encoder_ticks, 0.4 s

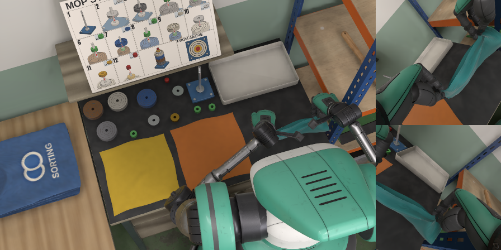R joints -1 32 -8 127 25 -78 14, 419 -211 151, 1 -1 -100, 98 21 1, 0, tips 11 46 121, 22 51 126, 4 58 125, -13 48 122, -28 49 109. L joints 23 16 -53 119 3 -91 43, 383 -30 151, -1 0 -100, -97 24 1, 0, tips 15 -36 125, 21 -51 126, 4 -49 126, -13 -47 122, -28 -49 109. Torso joints 358. Base. Camera -261 254 1709, 41 -1 -91, -12 -99 -4
2038,2417,1953,3497,2334,1157,2211,0,11,46,121,22,51,126,4,58,125,-13,48,122,-28,49,109,2310,2224,1449,3402,2079,1008,2540,0,15,-36,125,21,-51,126,4,-49,126,-13,-47,122,-28,-49,109,358,0,0,2048

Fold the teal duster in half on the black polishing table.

2063,2414,1938,3476,2343,1113,2217,0,19,72,106,18,27,114,4,47,121,-13,48,122,-28,49,109,2302,2223,1470,3396,2116,995,2535,0,17,-61,116,19,-37,120,5,-41,122,-13,-47,122,-28,-49,109,358,0,0,2048
